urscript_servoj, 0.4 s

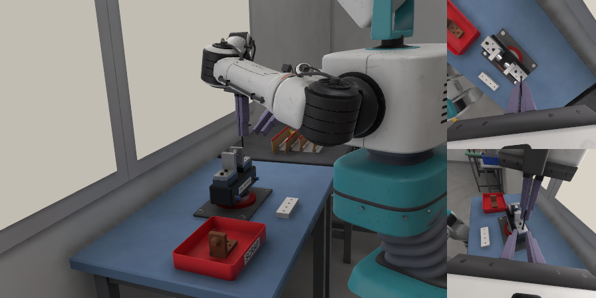R joints 67 44 -56 82 -63 74 -59, 531 -99 1050, 0 82 -58, 100 -1 0, 24. L joints 102 -3 -91 52 -79 96 134, 537 -27 1060, 0 0 -100, 98 -19 0, 4. Torso joints 392. Base. Camera -344 812 1355, 73 -63 -27, -66 -75 -6
servoj([1.1671, 0.7685, -0.9859, 1.4387, -1.0951, 1.2934, -1.0331]) # right
rq_move(208) # right
servoj([1.7869, -0.0491, -1.5907, 0.9074, -1.3816, 1.6798, 2.3404]) # left
rq_move(247) # left
set_torso([0.392])
set_base([0.000, 0.000, 0.0000])

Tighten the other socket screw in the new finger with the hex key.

servoj([1.7810, -0.0399, -1.5799, 0.9298, -1.3953, 1.6817, 2.0353]) # left
rq_move(254) # left
set_base([0.000, 0.000, 0.0001])
